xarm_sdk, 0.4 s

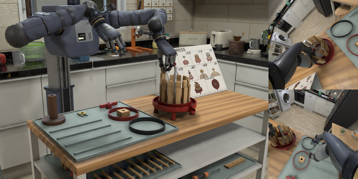R 511 -182 302, 11 32 -94, 95 -31 0, 30, tips 14 24 124, 24 69 125, 6 69 125, -10 40 66, -21 38 59. L 592 57 201, -8 4 -100, -95 31 9, 3, tips 15 -39 125, 22 -57 123, 4 -57 121, -10 -40 66, -21 -39 59. Base. Camera 1328 -1183 499, -57 78 -27, 81 59 0
right.set_servo_cartesian([510.9, -181.7, 302.4, 179.9, -19.8, 72.1])
right.set_gripper_position(269)
right.move_thumb(14.4, 23.9, 124.5)
right.move_index(23.8, 69.3, 125.4)
right.move_middle(6.2, 69.3, 125.3)
right.move_ring(-10.1, 40.2, 65.9)
right.move_little(-21.3, 38.5, 59.2)
left.set_servo_cartesian([591.9, 57.2, 200.6, 174.8, 0.4, -108.2])
left.set_gripper_position(30)
left.move_thumb(15.3, -38.9, 124.7)
left.move_index(21.9, -57.5, 123.3)
left.move_middle(3.8, -57.1, 121.2)
left.move_ring(-10.1, -40.3, 65.7)
left.move_little(-20.9, -38.9, 59.3)
base.move(0.0, 0.0, 0.0)

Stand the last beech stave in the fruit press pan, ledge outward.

right.set_servo_cartesian([510.6, -181.6, 302.3, 179.8, -19.8, 72.2])
right.set_gripper_position(271)
right.move_thumb(14.6, 23.5, 124.5)
right.move_index(23.7, 69.2, 125.3)
right.move_middle(6.2, 68.5, 125.3)
right.move_ring(-10.1, 40.2, 65.8)
right.move_little(-20.5, 38.7, 58.9)
left.set_servo_cartesian([592.8, 56.6, 193.4, 174.9, 0.5, -108.1])
left.set_gripper_position(0)
left.move_thumb(14.8, -51.2, 120.6)
left.move_index(21.5, -52.9, 121.7)
left.move_middle(4.1, -52.7, 119.2)
left.move_ring(-10.2, -40.4, 65.5)
left.move_little(-20.5, -38.8, 59.4)
